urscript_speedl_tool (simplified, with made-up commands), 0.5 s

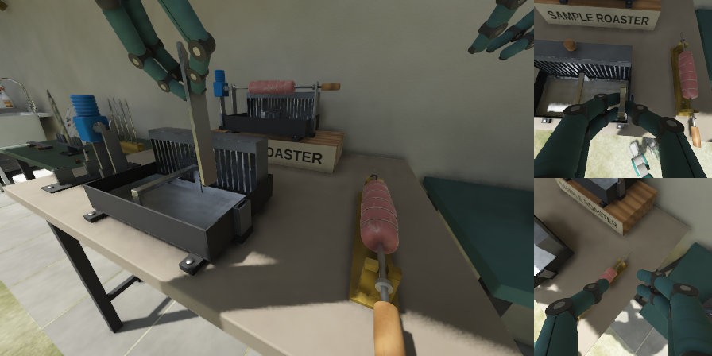R 325 -68 320, -18 82 54, 95 0 32, 37, tips 0 -28 145, 12 27 147, -12 26 146. L -95 -13 263, 22 83 52, 91 2 -41, 0, tips 0 8 143, 12 -8 145, -12 -8 145. Base. Head 0 24. Camera 1056, 0 41 91, 100 0 0

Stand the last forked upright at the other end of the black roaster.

right: speedl(in_tool([0.000, 0.000, 0.000, 0.00, 0.00, 0.00]), a=5)
right: rq_move(181)
right: set_thumb([0.000, 0.000, 0.000])
right: set_index([0.000, 0.000, 0.000])
right: set_middle([0.000, 0.000, 0.000])
left: speedl(in_tool([0.000, 0.000, 0.000, 0.00, 0.00, 0.00]), a=5)
left: rq_move(255)
left: set_thumb([0.000, 0.000, 0.000])
left: set_index([0.000, 0.000, 0.000])
left: set_middle([0.000, 0.000, 0.000])
set_base([-0.008, -0.019, 0.000])
set_head([0.00, 0.00])
